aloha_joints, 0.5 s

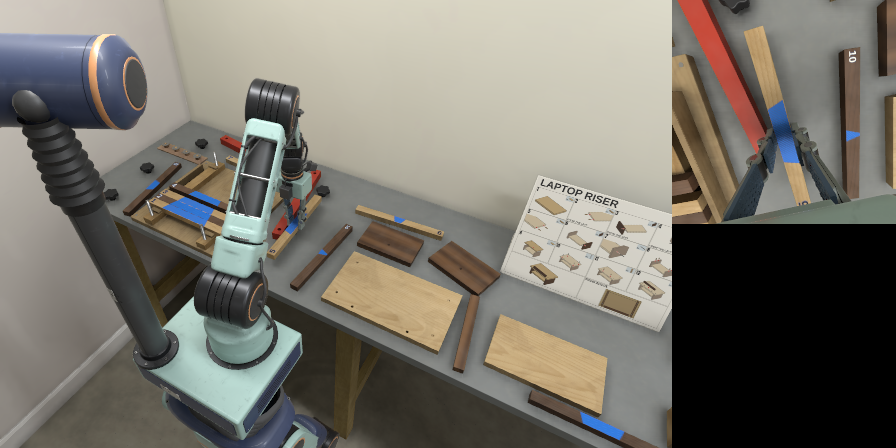R joints -10 39 13 103 -13 40 28, 496 172 61, 0 -1 -100, 5 -100 1, 25. Torso joints 402. Base. Camera -328 -409 991, 64 34 -68, 48 -88 2
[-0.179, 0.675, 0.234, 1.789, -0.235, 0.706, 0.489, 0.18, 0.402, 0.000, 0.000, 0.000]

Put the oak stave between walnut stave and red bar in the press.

[-0.414, 0.671, 0.160, 1.613, -0.134, 0.871, 1.067, 0.11, 0.401, 0.000, 0.000, 0.000]
